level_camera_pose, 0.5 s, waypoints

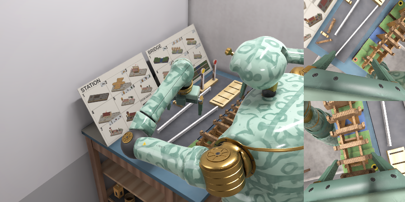R 392 902 1219, -23 94 -25, -72 0 69, 98. L 82 805 1048, 6 96 26, 95 2 -30, 110. Base. Camera 1037, -3 59 81, 100 5 0
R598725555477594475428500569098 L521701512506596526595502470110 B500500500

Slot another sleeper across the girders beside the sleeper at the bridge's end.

R598726554477594475428500569093
